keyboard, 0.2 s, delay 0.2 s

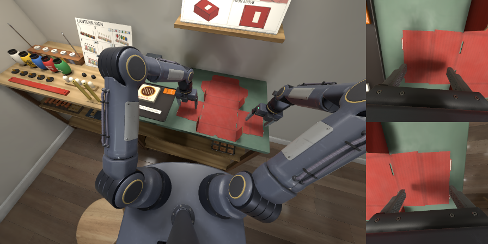R 410 626 365, -11 99 3, 95 11 -29, 98. L 28 626 477, 11 99 -3, 95 -11 -28, 91. Base. Head 5 60. Camera 672, 0 87 50, 100 0 0

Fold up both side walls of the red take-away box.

R> z2 L> s1 z10
